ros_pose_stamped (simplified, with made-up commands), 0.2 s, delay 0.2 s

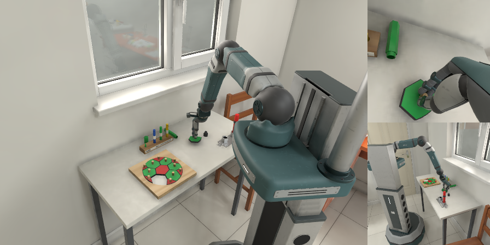R 174 -554 41, 8 26 -96, -1 -96 -27, 4, tips 15 35 125, 24 53 126, 7 56 126. Base. Camera 418 620 859, -13 -84 -52, -99 12 4
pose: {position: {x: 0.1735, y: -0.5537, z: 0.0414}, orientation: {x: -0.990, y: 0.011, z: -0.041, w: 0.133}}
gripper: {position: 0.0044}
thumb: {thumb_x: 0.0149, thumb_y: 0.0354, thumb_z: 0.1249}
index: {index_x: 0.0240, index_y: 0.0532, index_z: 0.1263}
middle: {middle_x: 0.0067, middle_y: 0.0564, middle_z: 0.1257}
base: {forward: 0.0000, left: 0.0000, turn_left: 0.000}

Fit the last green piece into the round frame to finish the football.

pose: {position: {x: 0.1689, y: -0.5532, z: 0.0511}, orientation: {x: -0.899, y: 0.348, z: -0.174, w: 0.203}}
gripper: {position: 0.0000}
thumb: {thumb_x: 0.0151, thumb_y: 0.0403, thumb_z: 0.1237}
index: {index_x: 0.0233, index_y: 0.0513, index_z: 0.1252}
middle: {middle_x: 0.0066, middle_y: 0.0534, middle_z: 0.1245}
base: {forward: -0.0001, left: 0.0000, turn_left: 0.000}
